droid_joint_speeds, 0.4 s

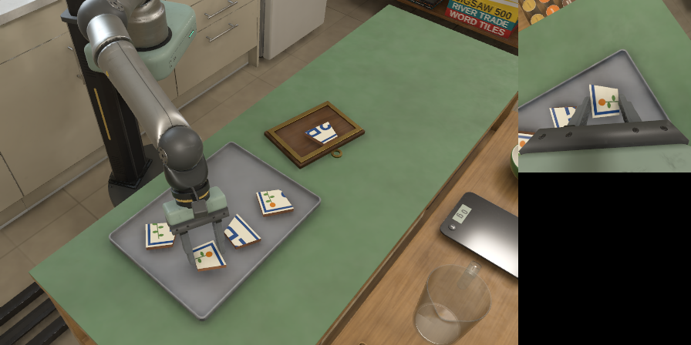R joints -103 -70 -129 51 -55 53 14, 473 -660 50, 26 -31 -91, -77 -64 0, 51. Torso joints 515. Camera 693 -1129 864, -16 64 -75, 96 27 2

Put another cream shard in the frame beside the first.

[0.00, 0.35, 0.09, 0.71, -0.31, -0.04, 1.29, 0.62, -0.001]
